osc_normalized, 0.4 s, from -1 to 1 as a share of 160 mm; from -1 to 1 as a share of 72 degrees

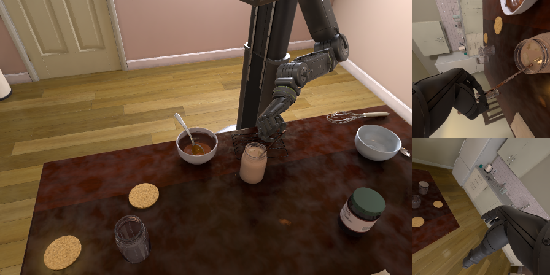R 585 22 662, 0 0 -100, 100 0 0, 81, tips 13 -10 103, 18 89 104, 3 90 105, -11 90 102, -24 88 86. L 404 506 215, 30 74 -60, -94 34 -5, 0, tips 15 -31 91, 16 -44 92, 6 -38 54, -8 -35 48, -18 -35 44. Camera 875 815 743, -44 -57 -69, -80 61 1

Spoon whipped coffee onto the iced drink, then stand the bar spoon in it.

[0.000, 0.000, 0.000, 0.000, 0.000, 0.000, -1.00, 0.000, 0.000, 0.000, 0.000, 0.000, 0.000, 0.000, 0.000, 0.000, 0.000, 0.000, 0.000, 0.000, 0.000, 0.000, 0.000, 0.000, 0.000, 0.000, 0.000, 0.000, 0.84, -0.003, 0.051, 0.001, -0.010, -0.061, 0.001, 0.000, 0.004, 0.019, 0.000, 0.004, 0.017, -0.001, 0.007, 0.009]
